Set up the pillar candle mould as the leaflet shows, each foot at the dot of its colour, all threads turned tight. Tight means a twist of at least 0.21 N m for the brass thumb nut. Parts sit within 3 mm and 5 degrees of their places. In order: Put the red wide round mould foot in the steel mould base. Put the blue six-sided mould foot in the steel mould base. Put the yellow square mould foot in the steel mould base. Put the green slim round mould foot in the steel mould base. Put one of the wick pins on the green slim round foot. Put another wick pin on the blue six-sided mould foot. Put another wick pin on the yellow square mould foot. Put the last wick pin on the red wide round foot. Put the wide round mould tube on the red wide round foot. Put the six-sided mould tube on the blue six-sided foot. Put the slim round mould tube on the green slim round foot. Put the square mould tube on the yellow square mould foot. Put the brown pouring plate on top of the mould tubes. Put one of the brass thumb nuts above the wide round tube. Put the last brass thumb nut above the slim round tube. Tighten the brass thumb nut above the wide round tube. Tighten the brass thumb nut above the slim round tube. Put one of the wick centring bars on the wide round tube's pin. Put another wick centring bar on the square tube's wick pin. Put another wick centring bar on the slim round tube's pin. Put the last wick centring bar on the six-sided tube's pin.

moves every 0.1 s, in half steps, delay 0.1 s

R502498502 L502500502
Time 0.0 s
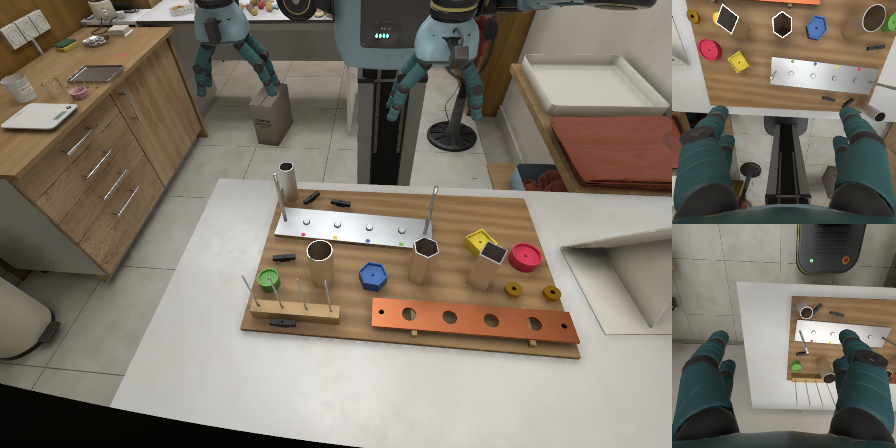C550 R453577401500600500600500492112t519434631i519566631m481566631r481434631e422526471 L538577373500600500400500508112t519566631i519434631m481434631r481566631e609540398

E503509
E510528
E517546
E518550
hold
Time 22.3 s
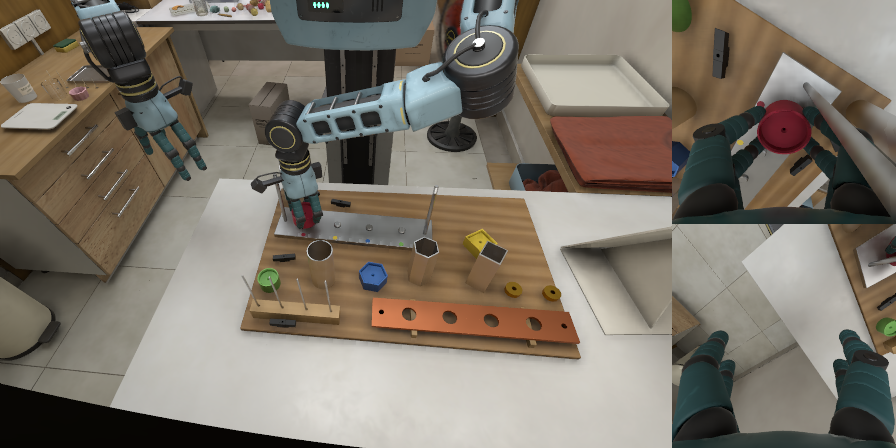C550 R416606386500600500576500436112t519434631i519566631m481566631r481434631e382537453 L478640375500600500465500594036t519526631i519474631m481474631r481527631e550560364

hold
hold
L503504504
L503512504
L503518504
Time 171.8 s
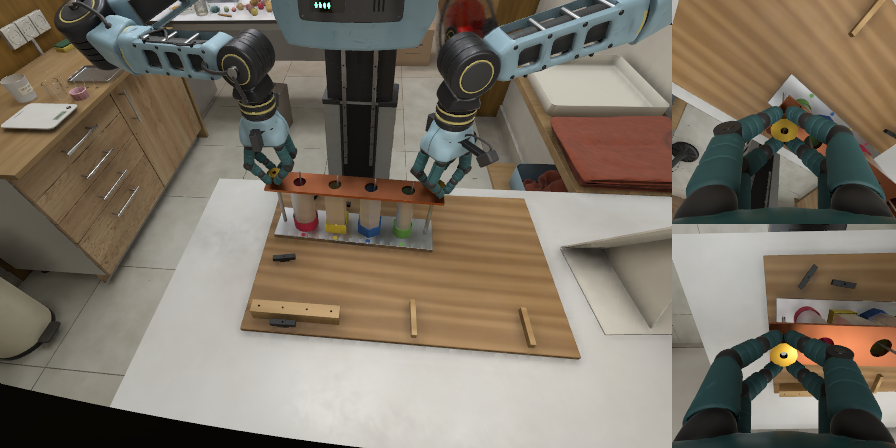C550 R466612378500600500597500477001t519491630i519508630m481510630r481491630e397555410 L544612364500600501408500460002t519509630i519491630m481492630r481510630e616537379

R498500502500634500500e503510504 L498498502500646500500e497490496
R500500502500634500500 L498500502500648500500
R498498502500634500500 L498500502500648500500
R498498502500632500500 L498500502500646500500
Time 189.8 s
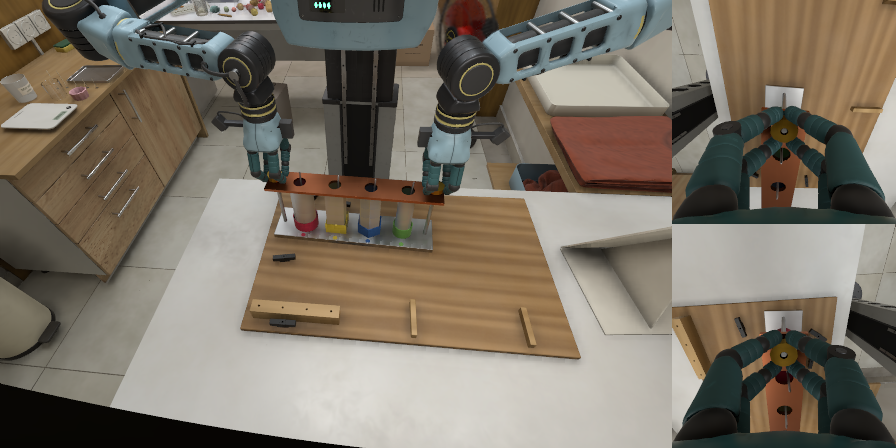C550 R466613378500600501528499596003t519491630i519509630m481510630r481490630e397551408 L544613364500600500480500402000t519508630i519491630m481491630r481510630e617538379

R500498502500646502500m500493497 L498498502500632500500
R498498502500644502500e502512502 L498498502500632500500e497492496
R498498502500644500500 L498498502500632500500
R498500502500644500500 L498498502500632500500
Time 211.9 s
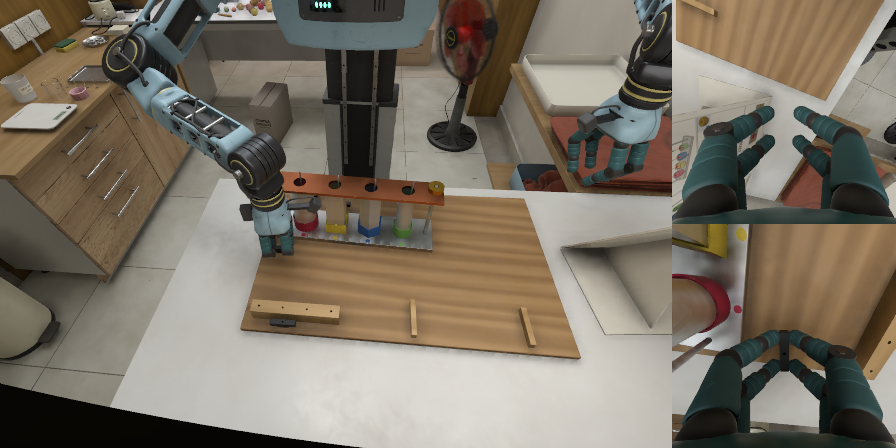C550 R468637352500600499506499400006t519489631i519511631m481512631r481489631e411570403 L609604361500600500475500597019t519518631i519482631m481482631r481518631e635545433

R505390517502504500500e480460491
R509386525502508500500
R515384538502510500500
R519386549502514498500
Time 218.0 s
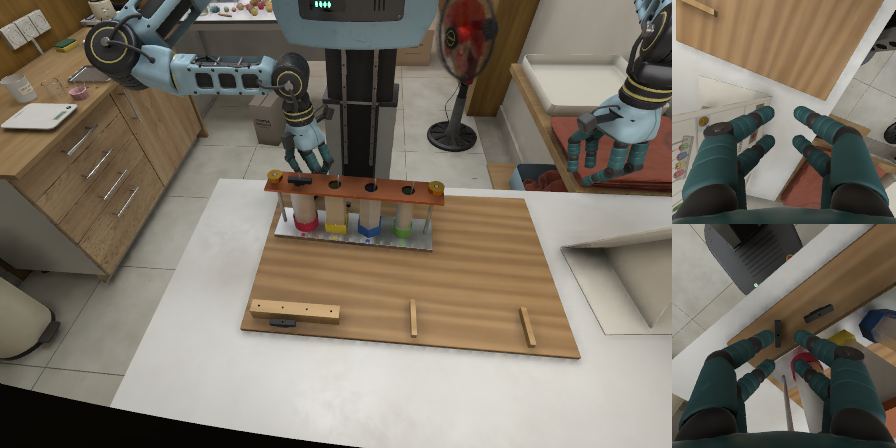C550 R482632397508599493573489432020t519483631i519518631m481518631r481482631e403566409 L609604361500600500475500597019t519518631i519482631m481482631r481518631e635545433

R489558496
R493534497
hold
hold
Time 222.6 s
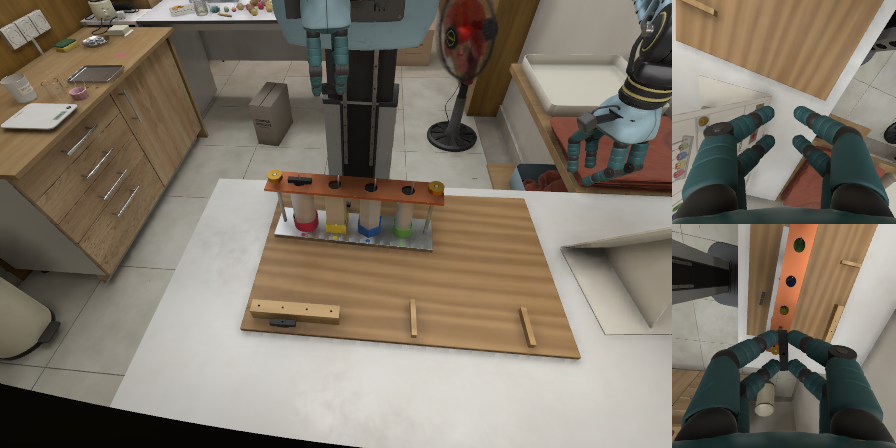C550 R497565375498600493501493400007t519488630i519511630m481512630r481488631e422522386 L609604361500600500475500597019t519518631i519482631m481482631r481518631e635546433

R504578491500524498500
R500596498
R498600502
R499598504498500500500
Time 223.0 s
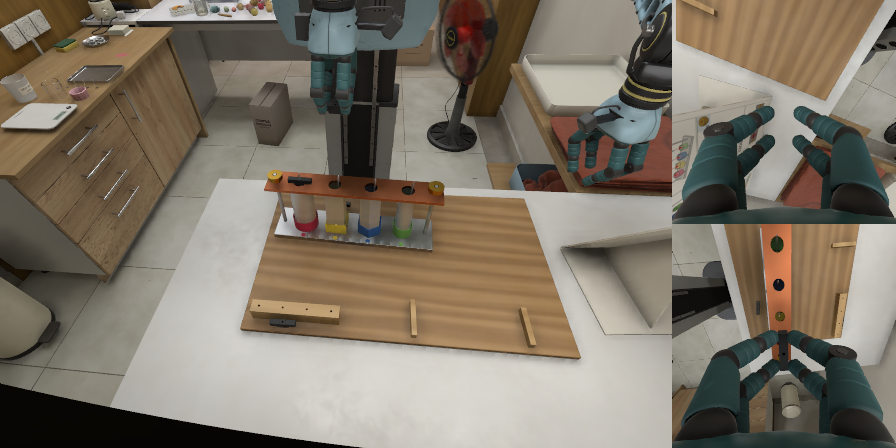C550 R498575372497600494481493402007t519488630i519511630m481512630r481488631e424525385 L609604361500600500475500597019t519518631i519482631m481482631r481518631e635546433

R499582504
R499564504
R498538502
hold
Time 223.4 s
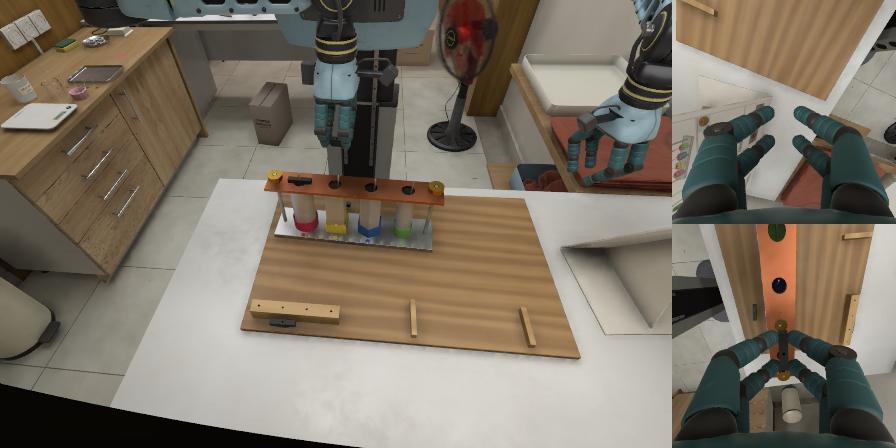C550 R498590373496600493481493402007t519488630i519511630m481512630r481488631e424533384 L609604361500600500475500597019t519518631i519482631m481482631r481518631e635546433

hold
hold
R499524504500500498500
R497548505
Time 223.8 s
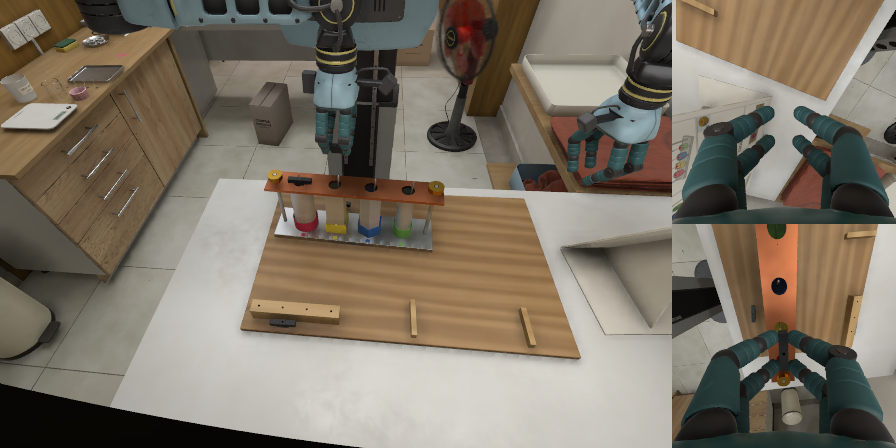C550 R498593372497600493481493402007t519488630i519511630m481512630r481488631e424534384 L609604361500600500475500597019t519518631i519482631m481482631r481518631e635546433

R497570505
R496572503
R498558502498500498500
R498542502e502512500
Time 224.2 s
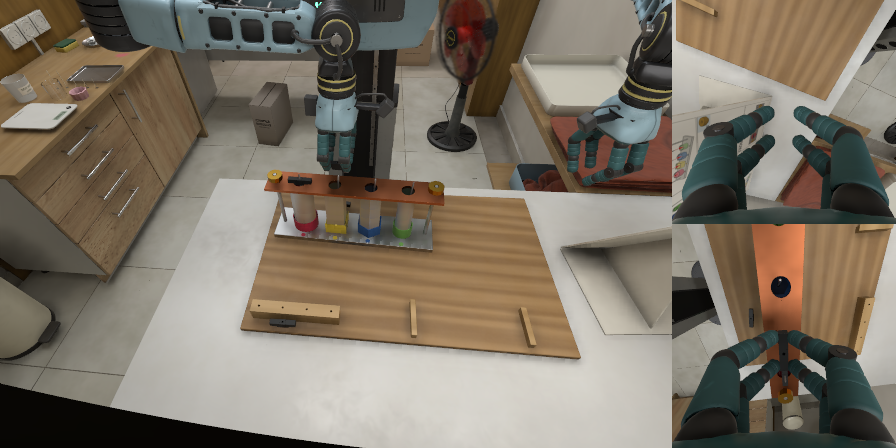C550 R498604373497600493481493402007t519488630i519511630m481512630r481488631e424539384 L609604361500600500475500597019t519518631i519482631m481482631r481518631e635546433

R496528503e500504500
R494522503t500502500m500496499r500504499e498504500
R490518502e494510503 Le499498496
R488518500502500500500
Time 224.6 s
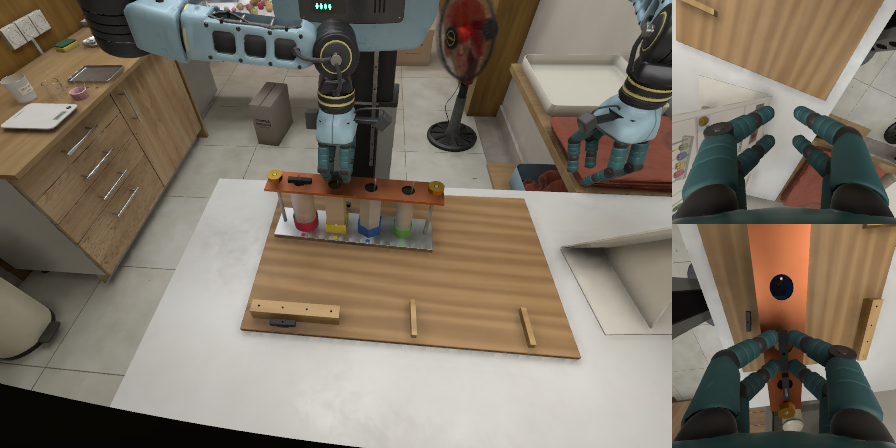C550 R498609373498600492481492402007t519487631i519511630m481511630r481488631e424541384 L609604361500600500475500597019t519518631i519482631m481482631r481518631e635546433

R488518500510500498500
R492518499516500497500
R496512501
hold
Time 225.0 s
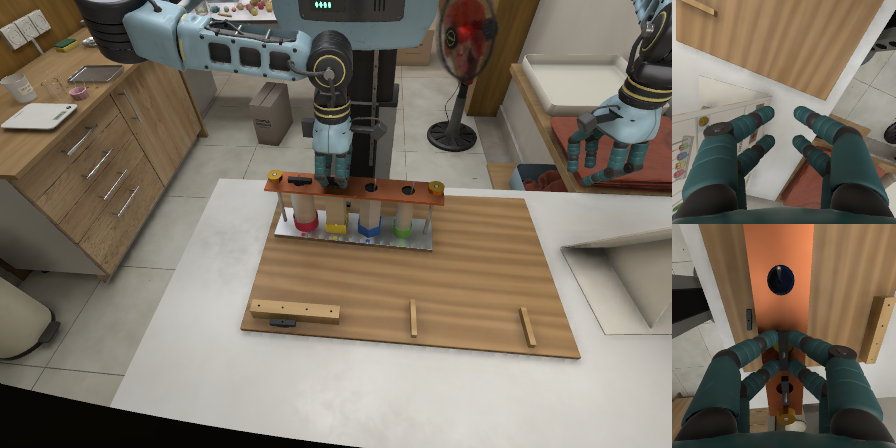C550 R496613372499600498481498402007t519488631i519511630m481511631r481488631e423543385 L609604361500600500475500597019t519518631i519482631m481482631r481518631e634546433

hold
hold
R498498502502500500500t500501499i500498499m500498499r500502499
Rt500499500i500499500m500499500r500499500
Rt500498500i500502500m500502500r500498500
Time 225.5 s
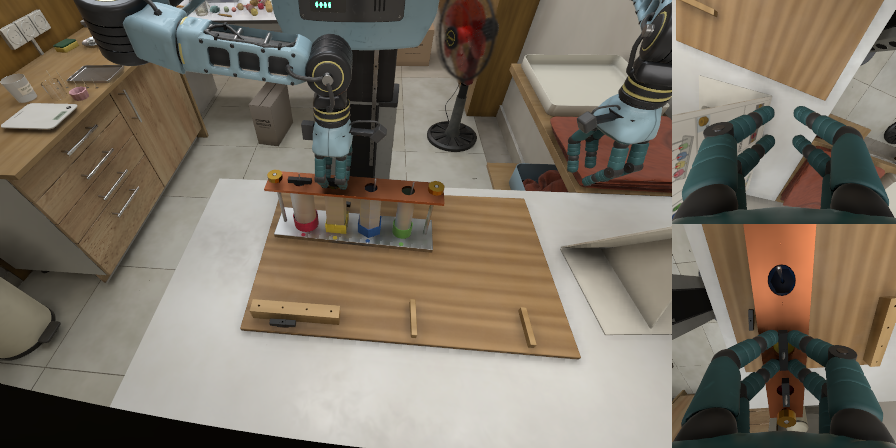C550 R496613372499600500481500402008t519487631i519511630m481511631r481488631e423544385 L609604361500600500475500597019t519518631i519482631m481482631r481518631e634546433

Rt500496500i500505500m500505500r500496500
Rt500496500r500496500
Ri500504500m500504500
Ri500503500
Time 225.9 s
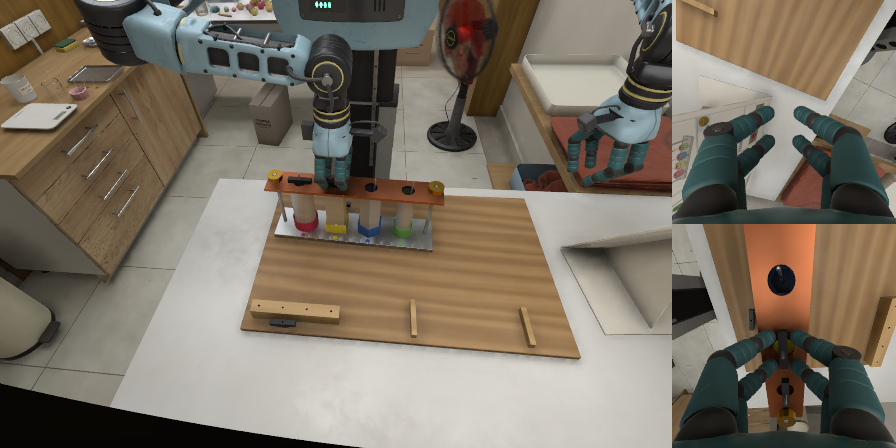C550 R496613372499600501481501402016t519483631i519515630m481515631r481484631e423544385 L609604361500600500475500597019t519518631i519482631m481482631r481518631e634546433

R498494502m500502500
R499474508498500500500r500499500
R500454520
R504452558494506501500i500501501
R507468596490510502500e508484497
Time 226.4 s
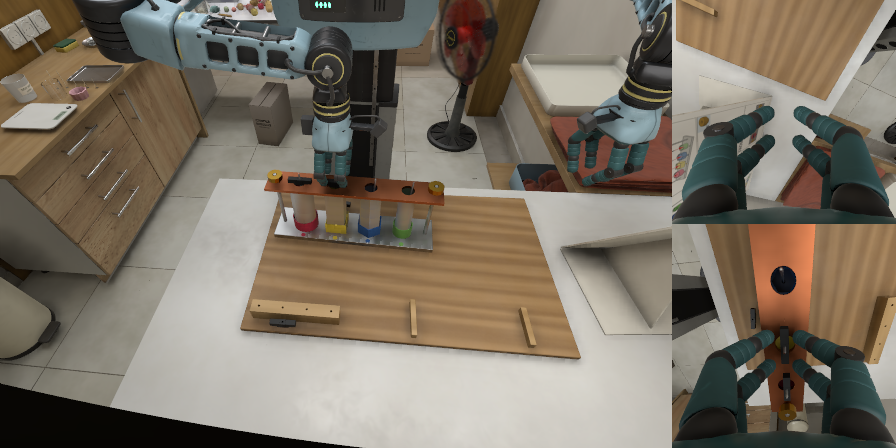C550 R497609373499600500481500402019t519482631i519517631m481518631r481483631e422542385 L609604361500600500475500597019t519518631i519482631m481482631r481518631e634546433

R512498622488512502500e519496491
R512526622486512502500
R509564594490510502500
R505590560492508501500
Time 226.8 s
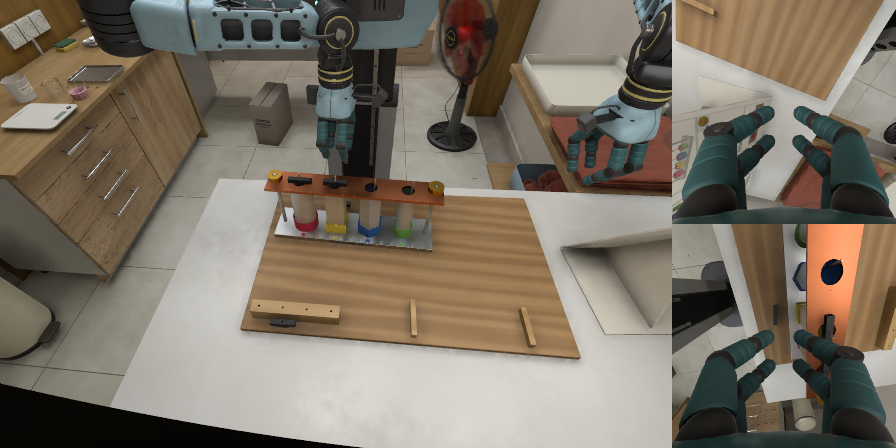C550 R498607391498600493475493404020t519482631i519518631m481518631r481482631e425541384 L609604361500600500475500597019t519518631i519482631m481482631r481518631e634546433

R502606520496506499500
R497608492
R496606476e508544509
R495600470e508538509
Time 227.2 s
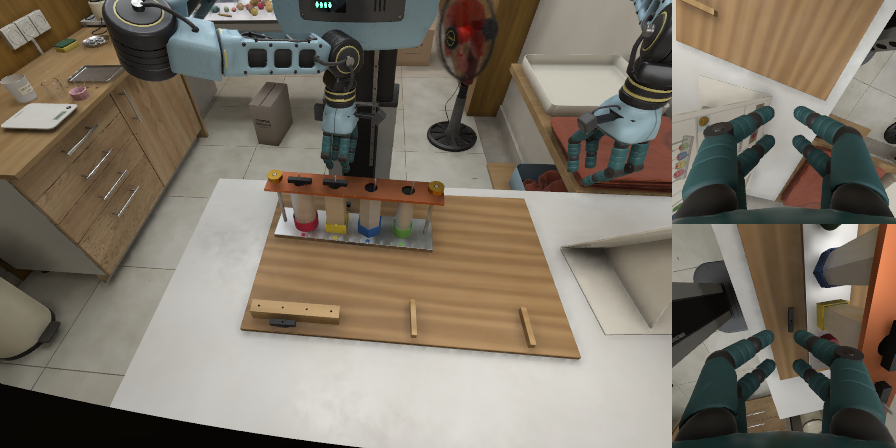C550 R500624397497599490470489405020t519482631i519518631m481518631r481482631e429550384 L609604361500600500475500597019t519518631i519482631m481482631r481518631e635546433

R495584472e507530507
R496564478
R496538487
hold
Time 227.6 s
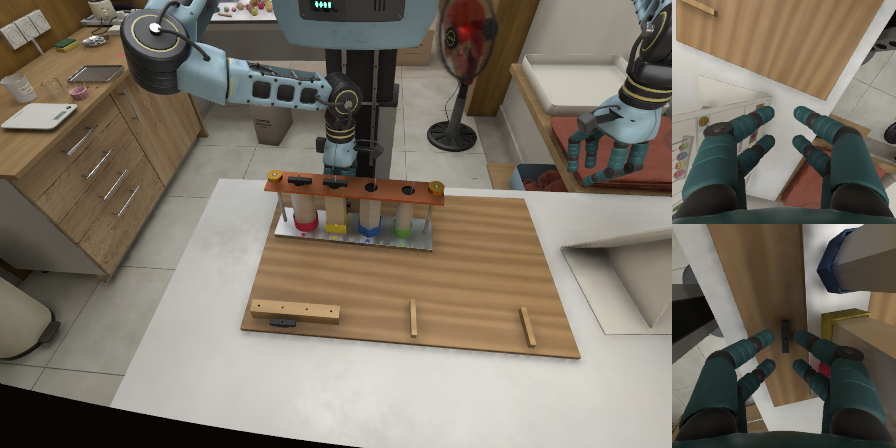C550 R499640392497599490470489405020t519482631i519518631m481518631r481482631e431556385 L609604361500600500475500597019t519518631i519482631m481482631r481518631e634546433

hold
hold
hold
R500512502
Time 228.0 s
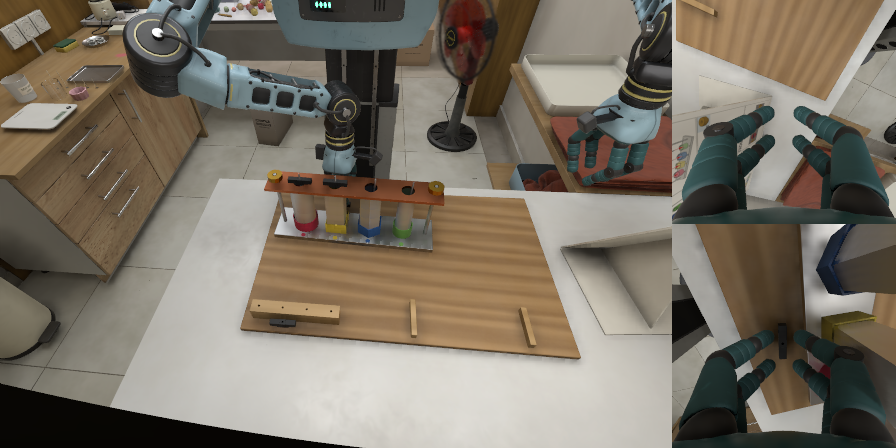C550 R499642391497599490470489405020t519482631i519518631m481518631r481482631e431557385 L609604361500600500475500597019t519518631i519482631m481482631r481518631e634546433

R500524502500500502500t500501500i500499500r500501500
R500530502t500504499i500494498m500496499r500506498
R500526502t500503500i500497500m500497501r500503500
R498518502t500503499i500495498m500496499r500505498
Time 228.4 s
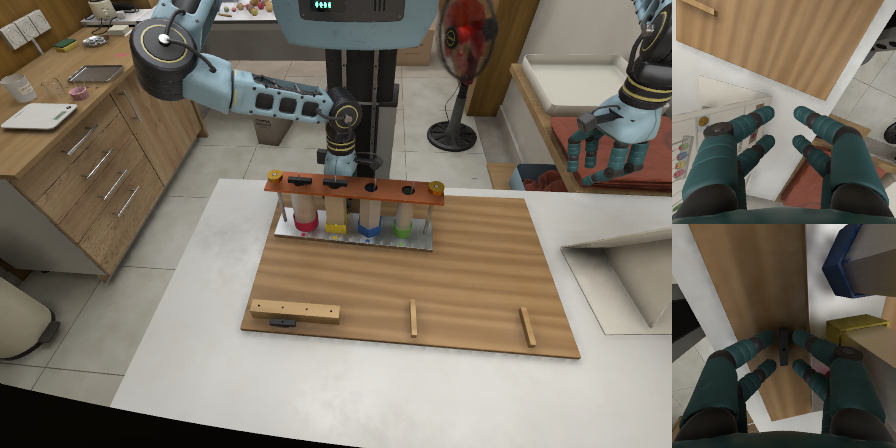C550 R499646391496599490471489405015t519484631i519515631m481516630r481485631e432559386 L609604361500600500475500597019t519518631i519482631m481482631r481518631e635546433

Rt500500501i500500501m500499501r500500501
Ri500501500
Rt500504501i500497501m500496501r500503501
Rt500505500i500496500m500495500r500504500
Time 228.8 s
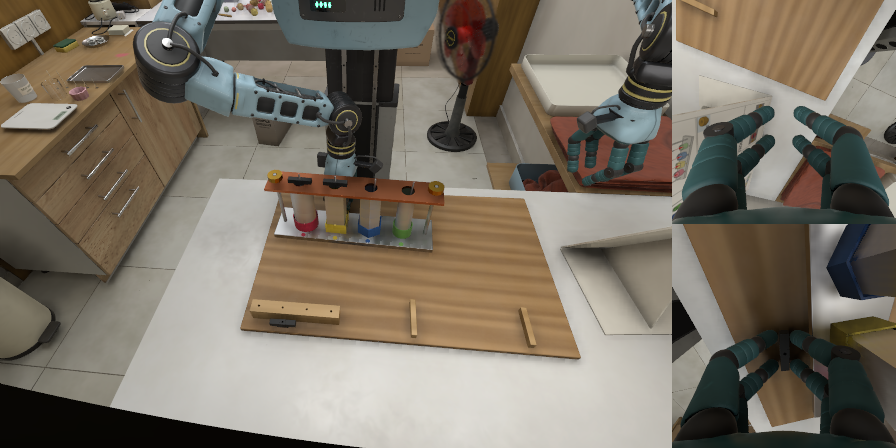C550 R499647391496599490471489405012t519486631i519514631m481515631r481486631e432560386 L609604361500600500475500597019t519518631i519482631m481482631r481518631e635546433

R498500500t500505500i500495500m500494500r500505500
Rt500501500i500499500m500499500r500501500
Rt500504498i500494497m500494497r500506497
Rr500506497
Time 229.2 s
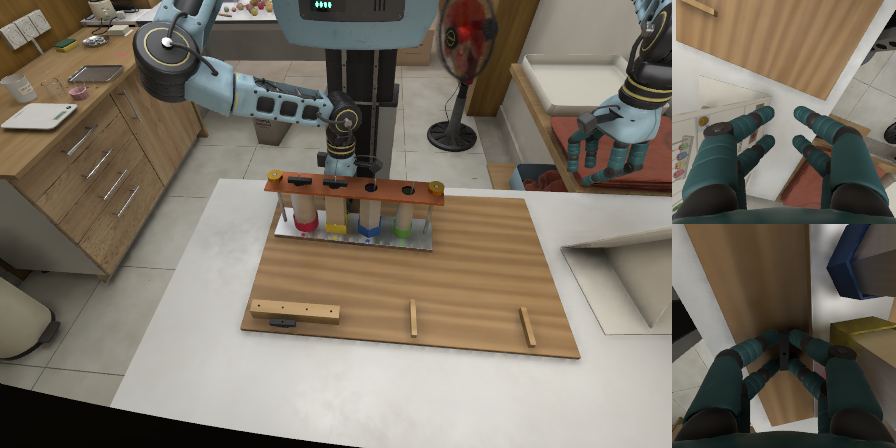C550 R499647391497599490471489405008t519488632i519512632m481512632r481488632e432560386 L609604361500600500475500597019t519518631i519482631m481482631r481518631e635546433

R498498502
R501490506i500495498m500495498r500505498
R503480508
R505476507
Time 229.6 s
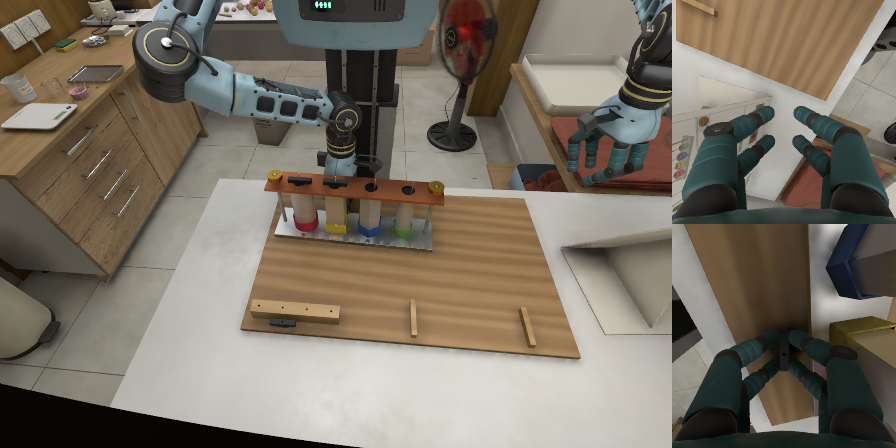C550 R499646391496599490471489405007t519489631i519512631m481511631r481489631e432560386 L609604361500600500475500597019t519518631i519482631m481482631r481518631e634546433

R505476507
hold
hold
hold
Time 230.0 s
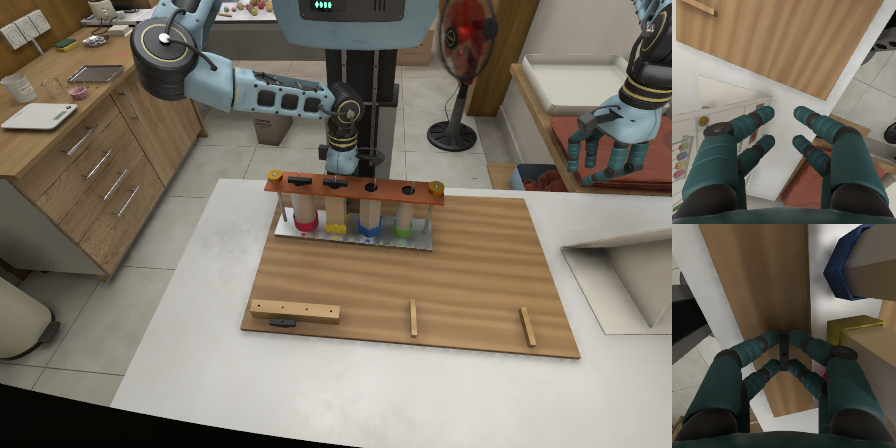C550 R500643392496599490471489405007t519489631i519512631m481511631r481489631e432559386 L609604361500600500475500597019t519518631i519482631m481482631r481518631e635546433

hold
R499476506
R500452510e497474492
R501424516e494460489
R501410518e494458489
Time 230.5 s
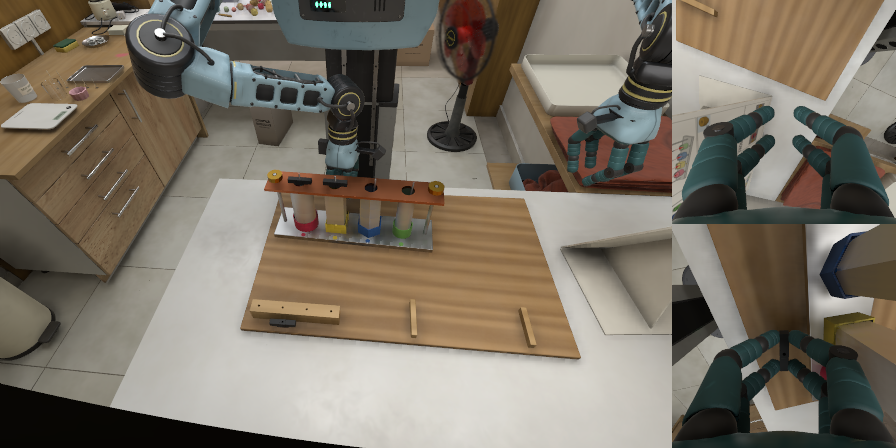C550 R500638393497599490471489405007t519489631i519512631m481511631r481489631e432557385 L609604361500600500475500597019t519518631i519482631m481482631r481518631e634546433

R505400517e496456489
R510396510502498500500e502454489
R525398493502496502500e518450485
R542404476502494502500
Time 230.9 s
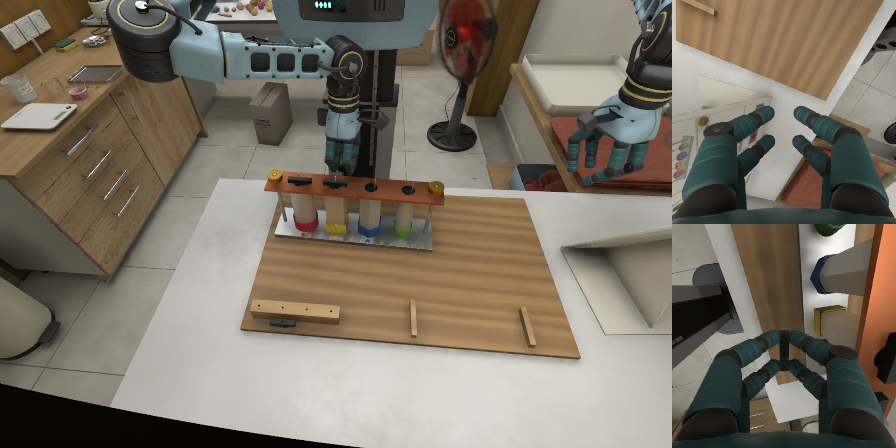C550 R501621395497599490471489405007t519489631i519512631m481511631r481489631e431550383 L609604361500600500475500597019t519518631i519482631m481482631r481518631e634546433

R561414455502494502500
R573424440502492502500
R579430431502492502500
R581434429502490500500
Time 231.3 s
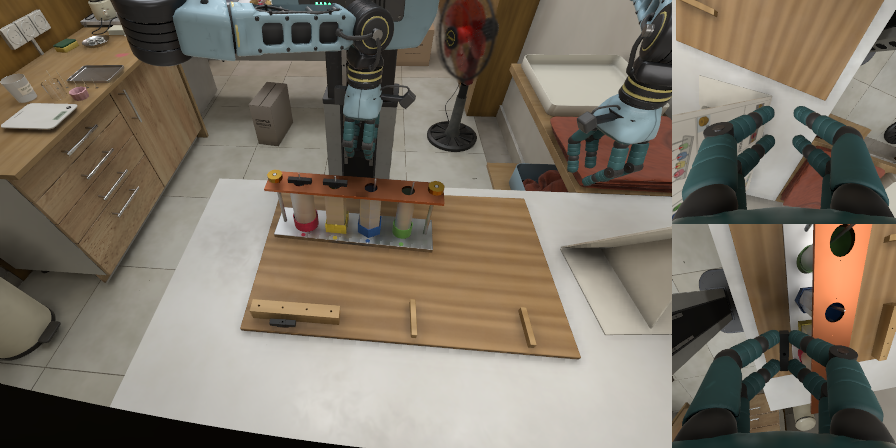C550 R512606387496600491475491404007t519489631i519512631m481511631r481489631e437543380 L609604361500600500475500597019t519518631i519482631m481482631r481518631e634546433

R580434427500490500500
R578436427500490500500
R573440432500492500500
R567450441500492498500
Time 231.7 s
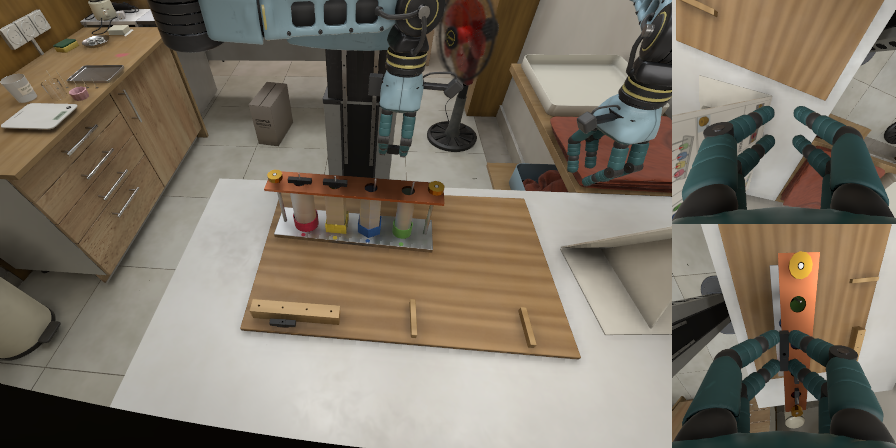C550 R526595374495600493481492402007t519489631i519512631m481511631r481489631e450538379 L609604361500600500475500597019t519518631i519482631m481482631r481518631e635546433

R548478459
R526504475498496498500
R508514490
hold
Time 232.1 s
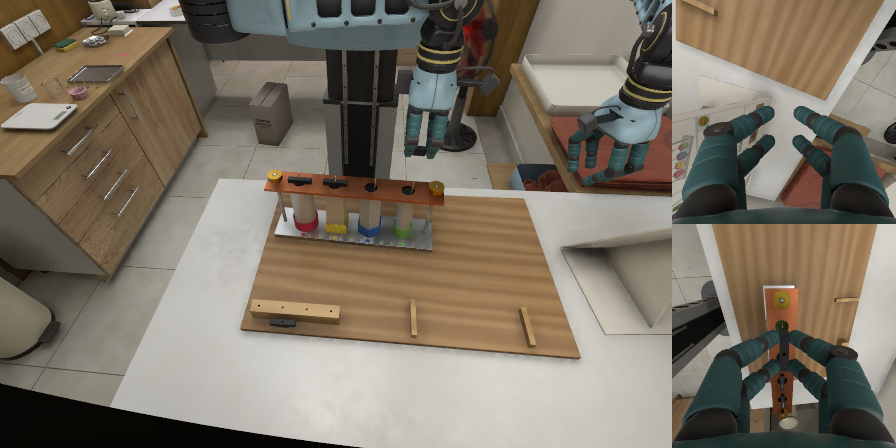C550 R534592366496600493484492402007t519489631i519512631m481511631r481489631e459537379 L609604361500600500475500597019t519518631i519482631m481482631r481518631e635546433

hold
R498500502
hold
R498504502
R498524502
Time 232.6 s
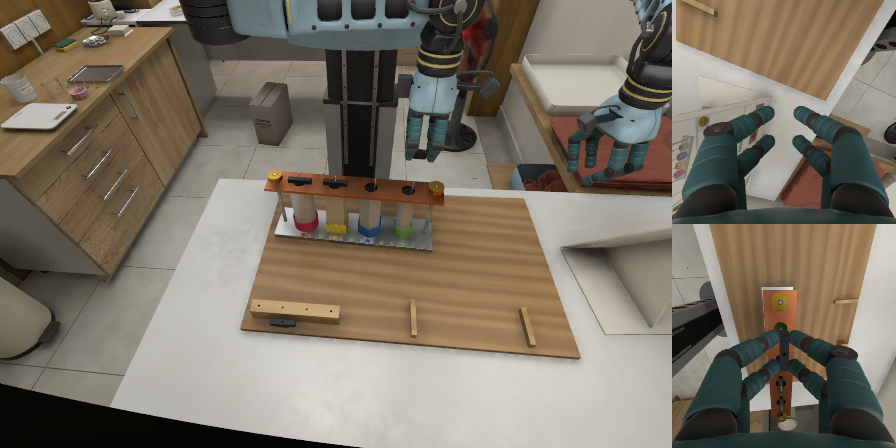C550 R534593366496600492484492402006t519489631i519512631m481511631r481489631e460537379 L609604361500600500475500597019t519518631i519482631m481482631r481518631e634546433

R496548503e504518501
R496566503500500498500e504526501
R496570503e500528502
R496558503e500526502
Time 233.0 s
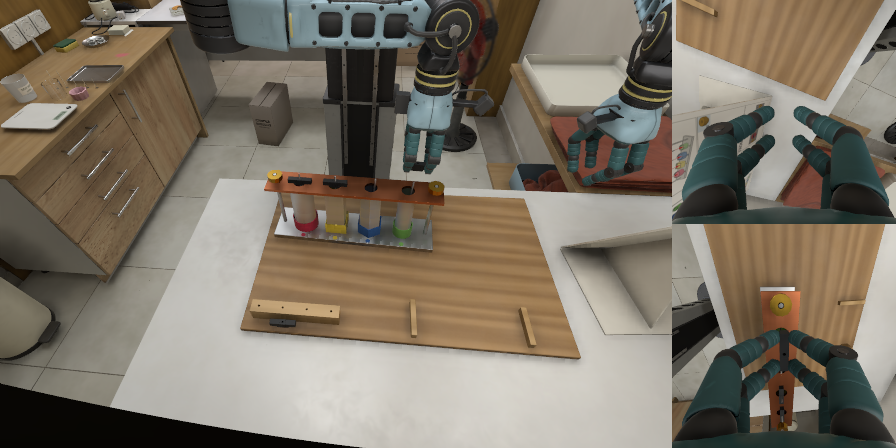C550 R534601366496600492484492402006t519489631i519512631m481511631r481489631e460540380 L609604361500600500475500597019t519518631i519482631m481482631r481518631e634545433

R496542503
R496528503
R494522503
R491518504
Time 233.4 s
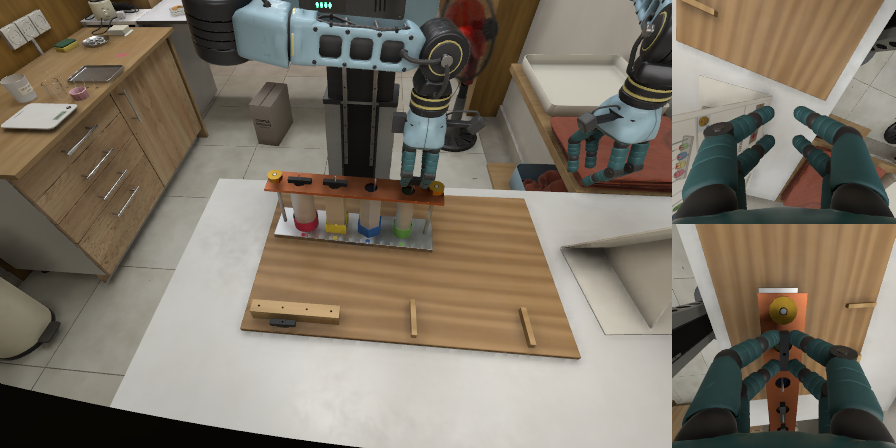C550 R534609366497600492484492402006t519489631i519512631m481511631r481489631e460543380 L609604361500600500475500597019t519518631i519482631m481482631r481518631e634546433

R489516504502500500500
R488518502510500498500
R492518501516500497500
R496512501514500498500
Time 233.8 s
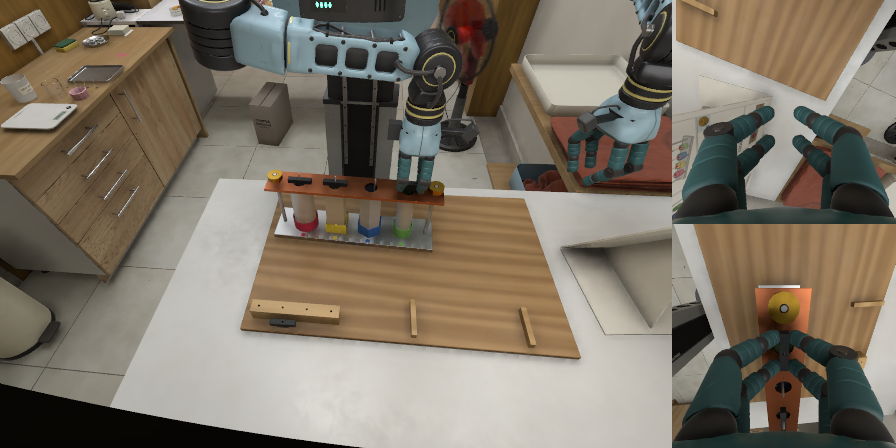C550 R532612366497600495484495401006t519489631i519512631m481511631r481489631e459545380 L609604361500600500475500597019t519518631i519482631m481482631r481518631e635546433

hold
hold
hold
Rt500501499i500498499m500498499r500503499
R498498502t500499500i500499500m500499500r500499500
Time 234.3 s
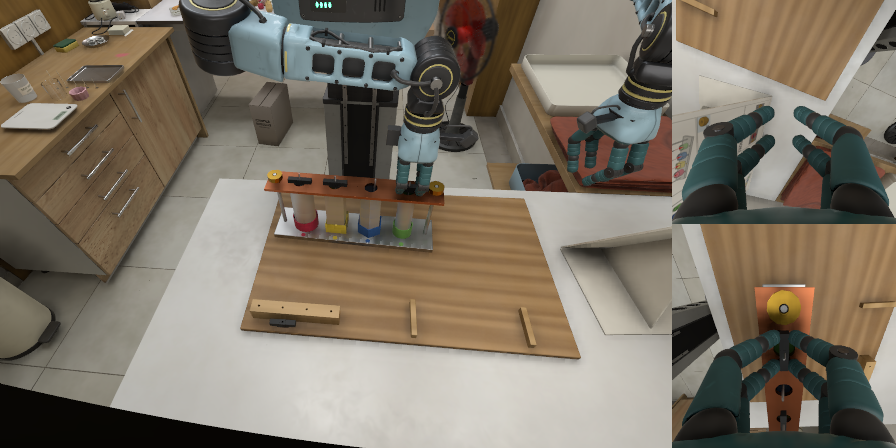C550 R532613366498600500484500401006t519489631i519512631m481511631r481489631e458547380 L609604361500600500475500597019t519518631i519482631m481482631r481518631e634546433

Rt500498500i500502500m500502500r500498500
Rt500496500i500504500m500504500r500496500
Rt500494500i500506500m500506500r500495500
hold
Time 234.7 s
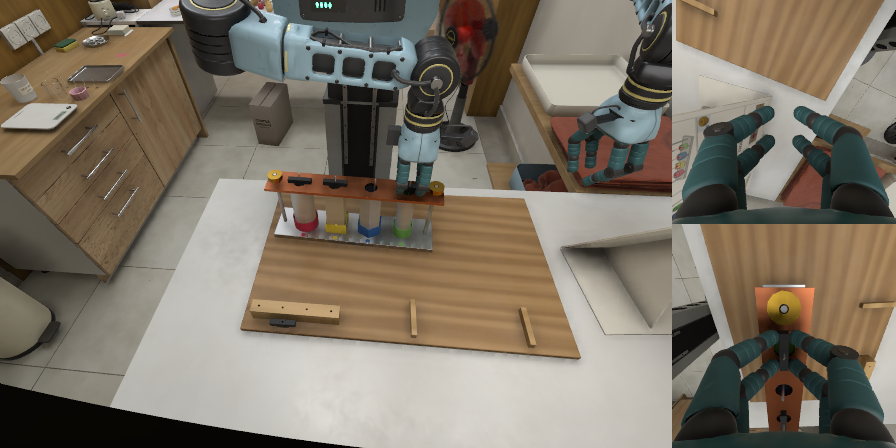C550 R532613366498600500484500401011t519487631i519513631m481513631r481487631e458547380 L609604361500600500475500597019t519518631i519482631m481482631r481518631e635546433

Ri500503500
R496496503t500499500i500501500
R496476503
R491454497500504500500t500494500i500506500m500506500r500494500
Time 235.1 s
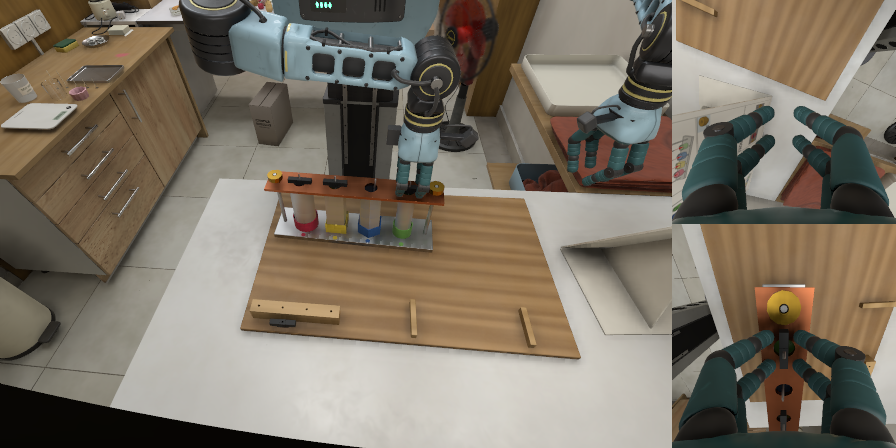C550 R532613366498600500484500401020t519482631i519518631m481518631r481482631e458547380 L609604361500600500475500597019t519518631i519482631m481482631r481518631e634546433

R474440480500516500500t500482500i500518500m500518500r500482500
R452442460500532500500t500482500i500518500m500518500r500481500
R428464440500548500500i500514500r500486500e448478495
R414490426500558500500
